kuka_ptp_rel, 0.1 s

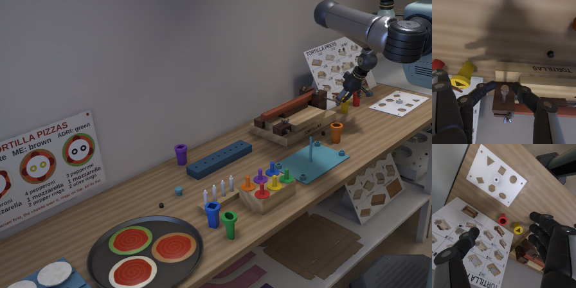R joints 135 57 -130 113 -81 21 9, 473 -354 320, 0 0 -100, -64 77 0, 90, tips 0 -54 145, 23 53 146, 0 53 146, -23 53 147. L joints 98 -9 -121 101 -66 -25 109, 486 -77 118, 47 -1 -88, 2 100 -1, 25, tips 0 22 145, 23 -98 133, 0 -20 147, -23 -102 129. Torso joints 868. Base. Camera -593 1542 949, 68 -56 -47, -66 -74 -8

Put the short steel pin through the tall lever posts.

L: PTP_REL {A1 -0.22, A2 -1.15, A3 0.17, A4 -0.85, A5 -0.76, A6 -0.02, A7 0.66}
L: GRIP(25.3)
